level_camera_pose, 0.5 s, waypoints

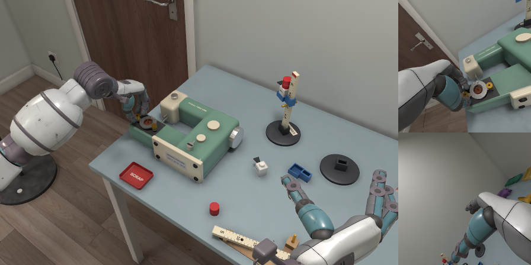R 209 481 338, 12 15 98, 99 -13 -10, 119, tips 21 -14 152, 30 130 154, 6 130 155. L -233 821 875, 1 100 1, -47 2 -88, 21, tips 22 -37 153, 34 -79 155, 9 -79 155. Base. Camera 931, -2 72 69, 100 2 0
R552620334512515598599487490119t500500500i500500500m500500500 L442705469501600501453502412021t500500500i500500500m500500500 B500500500

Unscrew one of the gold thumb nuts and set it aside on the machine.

L442705469502600502438503422021t500500499m500501500
